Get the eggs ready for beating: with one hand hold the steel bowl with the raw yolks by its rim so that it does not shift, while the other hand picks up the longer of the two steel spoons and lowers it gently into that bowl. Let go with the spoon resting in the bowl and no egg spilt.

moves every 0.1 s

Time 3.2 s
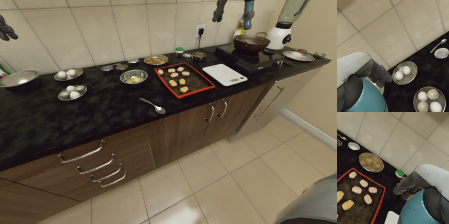C546 R553522381500600500459500591119t521486652i530630654m506630655e651490287 L377528347501600500541499409119t522514652i530370654m506370654e345532233

hold
hold
Li501500500m501500500
Li503500500m502500500
Li503500500m503500500
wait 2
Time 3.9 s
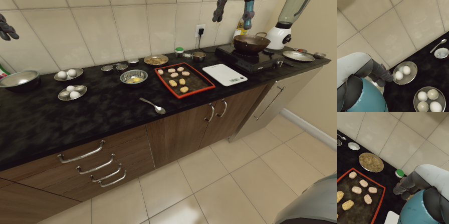C546 R553522381500600500459500591119t521486652i530630654m506630655e651490287 L377528347501600500541499409119t522514652i533371654m509370654e345532233

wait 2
R499501500 L502501500i501501501
R493504501501497501500t500503501i500497501m500496500 L510504501500503500500t500497501i501506501m500504500
R485508502502494502500t500507501i500493501m500493500 L520508501500507500500t500493501i500510501m500507500
R478513504502491503500t500510501i500490501m500490500 L530513502500510499500t500490501i500510500m500510500
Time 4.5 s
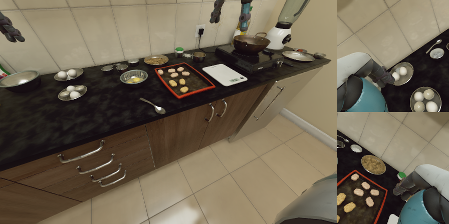C546 R550523382499600501456498590115t521490653i530625655m506626654e651491288 L381529347500600500537499407114t522510653i534378656m509374654e346533234

R472516505503488504500t500510500i500490500m500490500 L538516503500513499500t500490500i500506498m500510500
R466519505503486506500t500510500i500491500m500489500 L545518503500515499500t500490500i500506499m500511500e504509510
R463521505504485506500t500510500i500490500m500489500 L550520503500517499500t500490500i500507500m500511500e505510512
R462521506504485506500t500511500i500490500m500489500 L551521503499517498500t500490500i500509500m500511500e507512516
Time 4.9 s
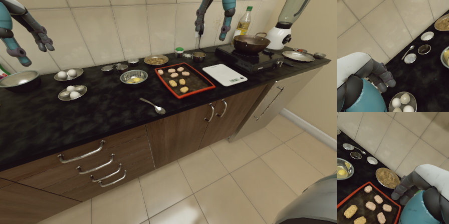C546 R536531384492600505439491579088t521503653i530612655m506612654e648492294 L400537348501600500516500401088t522497653i533388655m509388654e347538238

R462522506504485507500t500511500i500490500m500490500 L551522503499517498500t500489500i500510500m500510500e508514518
R461522506504484507500t500511500i500490500m500490500 L551521504500517498500t500489500i500511500m500510500e508514517
R462522506505484507500t500510500i500490500m500490500 L552521504500518498500t500489500i500511500m500511500e510514519
R462521506505484507500t500510500i500489500m500489500 L552521503500518498500t500490500i500511500m500511500e512514521
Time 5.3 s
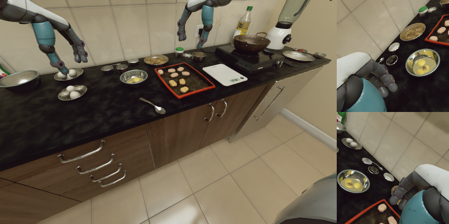C546 R519540386483598508424482563061t521517653i530599655m506599655e643492302 L422546349502600498490499400061t522483653i533402655m509401655e351543246

R462522506504484507500t500509500i500489500m500489500 L552521503500517498500t500491500i500511500m500511500e513515522
R461522506504485507500t500509500i500489500m500489500 L552522503500517498500t500491500i500511500m500510500e515516524
R461522507504485507500t500509500i500494500m500495500 L551521504500517498500t500491500i500505500m500505500e516515524
R462522507504485507500t500503500i500496500m500496500 L550521504500517498500t500491500i500505500m500505500
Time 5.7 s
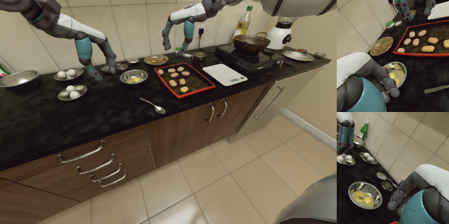C546 R504547389474596509415473546039t521527653i530586655m506587655e635496313 L441554350503600498469499405039t522473653i533414655m509413655e357549257

R463521506504485507500t500503500 L549520503500517498500t500499499m500502499
R463522506504485507500i500497499 L549520503500517498500t500501500i500501500m500501500
R463524506504485507500t500500499i500499500 L548522503500516498500t500499500i500502500m500502500
R464528506503487506500t500502500 L544528504500515498500t500494499i500504499m500502499
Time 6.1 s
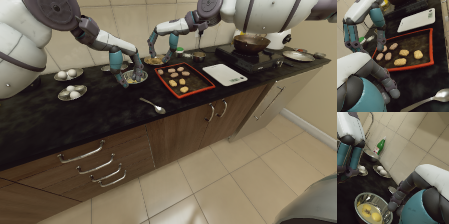C546 R486558392464593507410463522032t521531653i530583655m506584655e625506326 L465563352505600496444500417032t522469653i533417655m509416654e366556267

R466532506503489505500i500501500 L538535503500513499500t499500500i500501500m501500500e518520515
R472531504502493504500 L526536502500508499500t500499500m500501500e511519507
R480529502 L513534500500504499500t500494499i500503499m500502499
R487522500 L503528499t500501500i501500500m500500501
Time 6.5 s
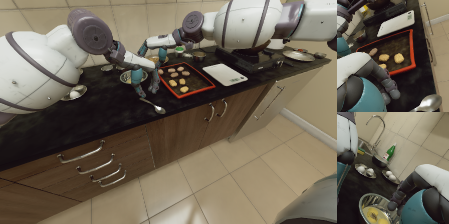C546 R475570393459591505410459511031t522532653i530584655m506584655e617516334 L477578353505600495433499426026t522465653i533419654m509418654e372564271

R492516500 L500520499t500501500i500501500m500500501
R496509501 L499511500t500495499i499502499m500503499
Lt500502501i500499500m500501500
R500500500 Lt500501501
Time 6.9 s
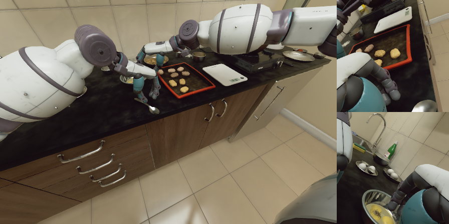C546 R472575394458591505410458511031t522532653i530584655m506584655e615518336 L477584353505600495433500426022t522463652i533421654m509420654e372568270

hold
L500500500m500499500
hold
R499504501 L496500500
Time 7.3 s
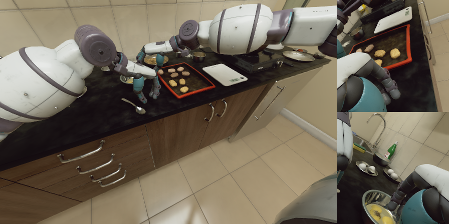C546 R472575394458591505410458511031t522532653i530584655m506584655e615518336 L477584353505600495433500426026t521466653i534419654m509418654e372568270

R498509501 L490500500
R495513501 L482501500500499500500
R493516501 L477501500
R493517501 L474501499500499500500
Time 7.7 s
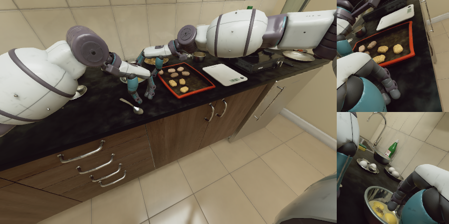C546 R471580394458591505410458511031t522532653i530584655m506584655e613520338 L470584353505600495434500425027t521466653i534419654m509418654e369568266

R494515501 L476501499500499500500
R495511501 L481501500
R497507501 L487500500
R499504500 L493500500e496496496
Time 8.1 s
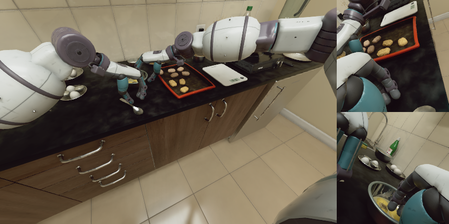C546 R468585395458591505410458511031t522532653i530584655m506584655e611523339 L462584353505600496434500425027t521466653i534419654m509418654e365569261

hold
R500500500
hold
L500500500
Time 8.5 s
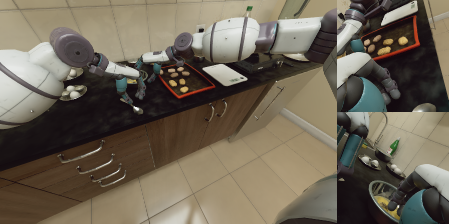C546 R468585395458591505410458511031t522532653i530584655m506584655e611523339 L461585353505600496434500425027t521466653i534419654m509418654e364568261

R500500500t500501500i500499500m500499500
R500500500t500505500i500496500m500495500 L496500500
Ri500495500m500495500 L492500500
Rt500505500i500495500m500495500 L486500500
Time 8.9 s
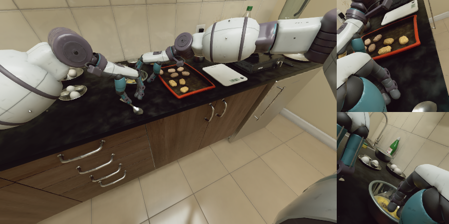C546 R468586395458591505410458511024t522536653i530580655m506580655e611523339 L460585353505600496434500425027t521466653i534419654m509418654e364568260

Rt500504500i500495500m500495500 L482501499
Rt500504500i500495500m500495500 L484507499
Rt500504500i500495500m500495500 L489513500
Rt499505500i500495500m500495500 L494516500
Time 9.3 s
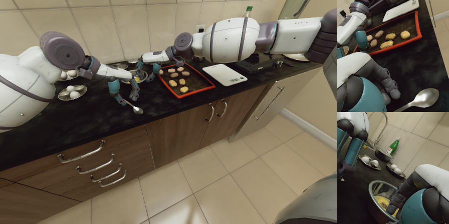C546 R468585395458591505410458511013t522541653i530574655m506574655e611523339 L454587352505600496434500425027t521466653i534419654m509418654e361569256

Rt499505500i500495500m500495500 L497514501
Rt500499500i500495500m500494500 L500510500
R500500500i500494500m500494500 L500505500
Rt500502500i500498500m500499500
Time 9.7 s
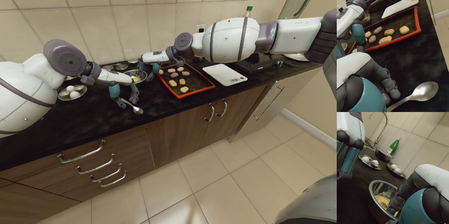C546 R468585395458591505410458511005t521542654i530568655m506568655e611523339 L453591352505600496434500425026t521465653i534419654m509418654e361571255

Rt500507499i500498499m500500499 L500503500
Rt501510497i500497498m500499498
Rt501509497m500498498 Lm500500501
Ri500495498m500496498 Lt500499500
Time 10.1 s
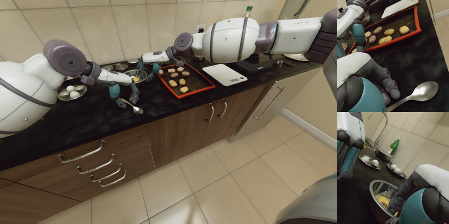C546 R468586395458591505410458511001t522546653i530567654m506568654e611523339 L453591352505600496434500425026t521465653i534419654m509418654e361571255

Rt500508498 L500501500t500495500i500503500m500504500
L500500500i500504500m500505500
L500499500t500495500i500504500m500505500
Rt501509498 Lt500496500i500504500m500504500
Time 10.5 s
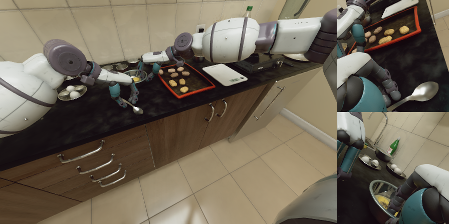C546 R468586395458591505410458511001t521546653i530567654m506568654e611523339 L453591352505600496434500425019t521461653i534422654m509422654e361571255

Lt500496500i500504500m500505500
Ri500495498 Lt500496500i500504500m500505500
Lt500496500i500504500m500505500
Lt500495500i500504500m500505500
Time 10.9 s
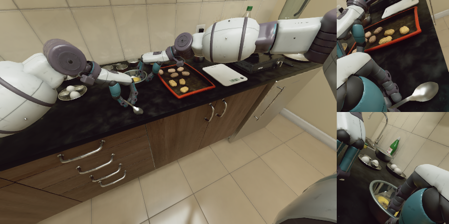C546 R468586395458591505410458511001t521546653i530567654m506568654e611523339 L453591352505600496434500425008t522456653i534427654m509428655e361571255

Lt499500500i500505500m500500499
Lt500501499i500505500m500499499
Lt500497499i499500500m500502499
Lt501492498i499500499m500504499
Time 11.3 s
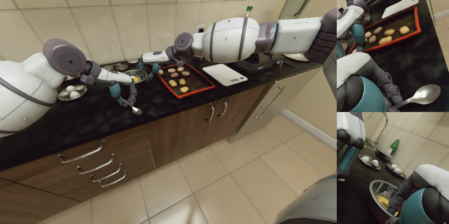C546 R468586395458591505410458511001t522546653i530567654m506568654e611523339 L453591352505600496434500425006t521457653i534431655m509428654e361571255

Lt501490498i499500499m499505499
Lt501492498i500502499
hold
Li499504499
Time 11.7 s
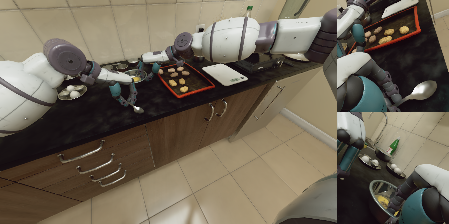C546 R468586395458591505410458511001t522546653i530567654m506568654e611523339 L453591352505600496434500425004t522454653i534429655m509429655e361571255

L500497500t500494498
L500492500
L499485502500499501500
R500500500 L497480504501497502500
